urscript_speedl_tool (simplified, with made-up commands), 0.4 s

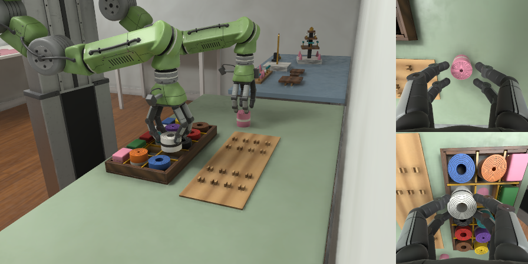R -87 352 848, 0 100 0, -91 0 40, 40, tips 19 -28 146, 18 28 146, -18 28 146, -18 -28 146. L 148 369 1130, 0 100 0, 40 0 92, 48, tips 19 32 146, 18 -32 147, -18 -32 146, -18 32 147. Base. Camera 439, -1 38 93, 100 3 0

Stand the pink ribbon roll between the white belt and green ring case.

right: speedl(in_tool([0.000, 0.000, 0.078, 0.00, 0.00, 0.00]), a=5)
right: rq_move(204)
right: set_thumb([0.000, 0.000, 0.000])
right: set_index([0.000, 0.000, 0.000])
right: set_middle([0.000, 0.000, 0.000])
right: set_ring([0.000, 0.000, 0.000])
left: speedl(in_tool([0.000, -0.002, 0.038, 0.00, 0.00, 0.00]), a=5)
left: rq_move(165)
left: set_thumb([0.000, -0.001, 0.000])
left: set_index([0.000, 0.000, 0.000])
left: set_middle([0.000, 0.000, 0.000])
left: set_ring([0.000, 0.000, 0.000])
set_base([0.000, 0.000, 0.000])
